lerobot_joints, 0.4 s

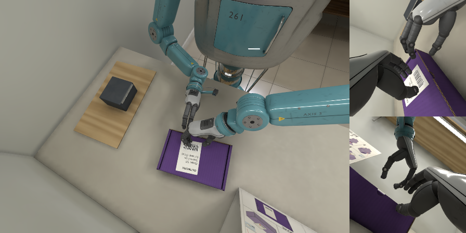R joints 10 26 -56 106 -90 -55 103, 469 -94 99, 89 7 -44, 44 2 90, 40, tips 15 20 124, 21 75 126, 5 75 125. L joints 97 17 -111 92 61 -29 8, 525 -42 119, 34 1 -94, -17 98 -5, 34, tips 16 -24 124, 21 -72 125, 4 -73 125. Torso joints 302. Base. Camera 641 -24 657, -31 -22 -93, -35 93 -10
{"right_j1.pos": 9.9, "right_j2.pos": 26.1, "right_j3.pos": -56.1, "right_j4.pos": 106.5, "right_j5.pos": -89.6, "right_j6.pos": -55.2, "right_j7.pos": 103.3, "right_grip.pos": 42, "right_thumb_x.pos": 15.3, "right_thumb_y.pos": 19.7, "right_thumb_z.pos": 124.4, "right_index_x.pos": 20.9, "right_index_y.pos": 74.5, "right_index_z.pos": 125.7, "right_middle_x.pos": 4.5, "right_middle_y.pos": 74.9, "right_middle_z.pos": 125.4, "left_j1.pos": 96.6, "left_j2.pos": 17.2, "left_j3.pos": -111.2, "left_j4.pos": 92.2, "left_j5.pos": 61.5, "left_j6.pos": -28.9, "left_j7.pos": 7.8, "left_grip.pos": 35, "left_thumb_x.pos": 15.5, "left_thumb_y.pos": -23.7, "left_thumb_z.pos": 123.5, "left_index_x.pos": 21.1, "left_index_y.pos": -72.0, "left_index_z.pos": 124.9, "left_middle_x.pos": 4.1, "left_middle_y.pos": -73.1, "left_middle_z.pos": 125.4, "t1.pos": 301.6, "forward.pos": 0.0, "left.pos": 0.0, "turn_left.pos": 0.0}

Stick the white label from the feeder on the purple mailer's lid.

{"right_j1.pos": 8.4, "right_j2.pos": 33.5, "right_j3.pos": -52.4, "right_j4.pos": 114.2, "right_j5.pos": -84.0, "right_j6.pos": -53.4, "right_j7.pos": 101.3, "right_grip.pos": 55, "right_thumb_x.pos": 15.3, "right_thumb_y.pos": 13.0, "right_thumb_z.pos": 124.3, "right_index_x.pos": 20.9, "right_index_y.pos": 80.7, "right_index_z.pos": 125.6, "right_middle_x.pos": 4.6, "right_middle_y.pos": 80.6, "right_middle_z.pos": 125.3, "left_j1.pos": 100.7, "left_j2.pos": 23.3, "left_j3.pos": -113.3, "left_j4.pos": 96.3, "left_j5.pos": 69.9, "left_j6.pos": -27.2, "left_j7.pos": 4.2, "left_grip.pos": 42, "left_thumb_x.pos": 15.3, "left_thumb_y.pos": -19.1, "left_thumb_z.pos": 124.5, "left_index_x.pos": 20.6, "left_index_y.pos": -74.4, "left_index_z.pos": 125.9, "left_middle_x.pos": 4.2, "left_middle_y.pos": -74.2, "left_middle_z.pos": 125.9, "t1.pos": 300.1, "forward.pos": 0.0, "left.pos": 0.0, "turn_left.pos": 0.0}
